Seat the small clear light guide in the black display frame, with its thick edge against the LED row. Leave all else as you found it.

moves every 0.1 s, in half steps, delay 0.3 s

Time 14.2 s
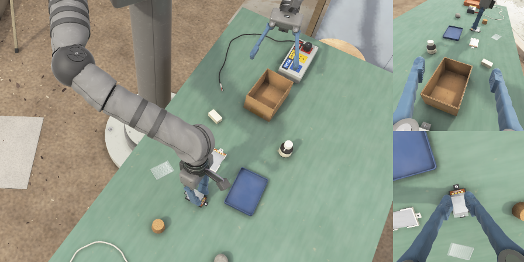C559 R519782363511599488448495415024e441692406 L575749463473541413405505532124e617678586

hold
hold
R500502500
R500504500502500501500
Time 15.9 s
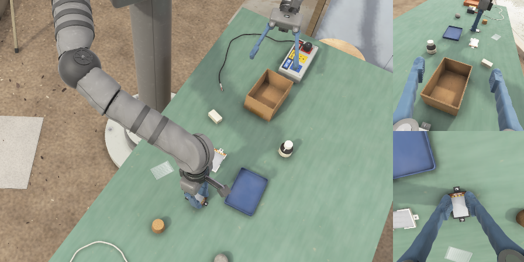C559 R520786363512599494451501413024e443695407 L575749463473541413405505532124e617678586

hold
R500506500500500500513
hold
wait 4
R500498497
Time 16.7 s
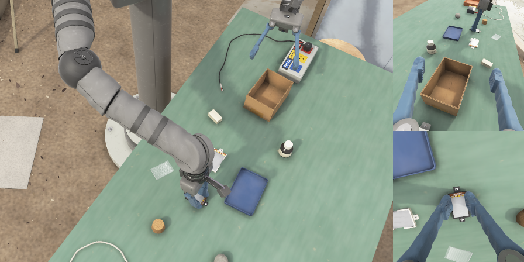C559 R520786363512599494450501413027e443695407 L575749463473541413405505532124e617678586

R500490497
R500478497497500498510
R498464499489502494500
R497450500480502490509
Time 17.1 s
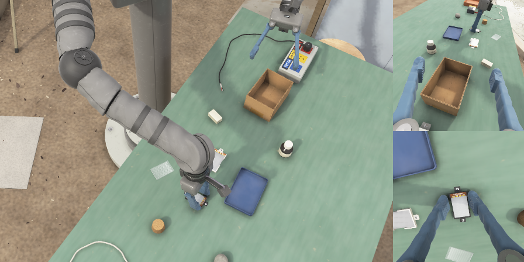C559 R520786363512599494450500413037e444696407 L575749463473541413405505532124e617678586

R495438504473502486500
R491432511468502486504
R489434517470502487500
R487446520474502488500e440460496
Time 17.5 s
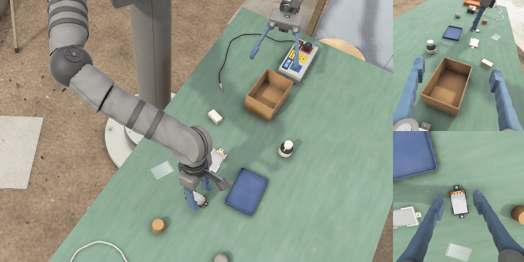C559 R520780363515598487450496414056e439692406 L575749463473541413405505532124e617679586

R488460519480502490500e453470499
R489476514488502493500e467480500
R494488508
R498496503
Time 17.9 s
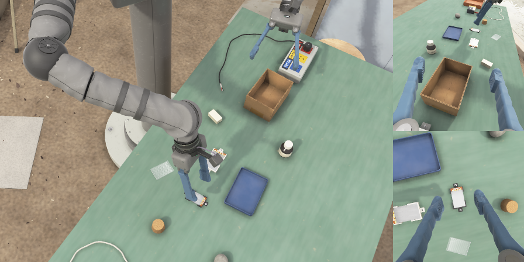C559 R518770365522593470448485416060e427685404 L575749463473541413405505532124e617679586

hold
R500500500500500500500
hold
R500500500
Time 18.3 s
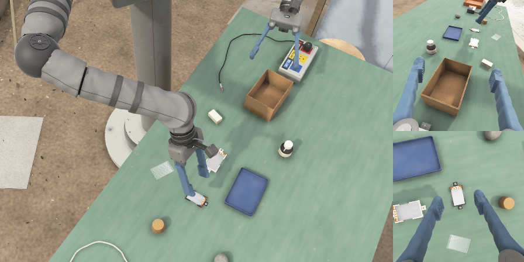C559 R517767367524591466447483417060e423682404 L575749463473541413405505532124e617679586

hold
hold
hold
hold
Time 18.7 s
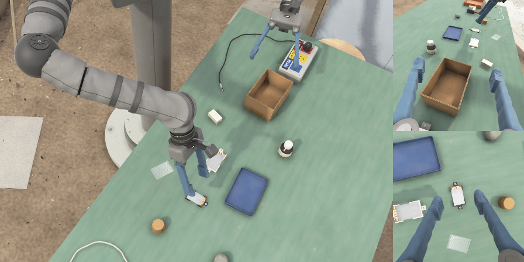C559 R517767367524591466447483417060e423682404 L575749463473541413405505532124e617678586

hold
hold
hold
hold
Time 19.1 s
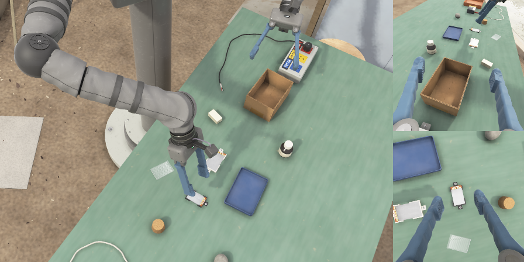C559 R517767367524591466447483417060e423682404 L575749463473541413405505532124e617678586

done
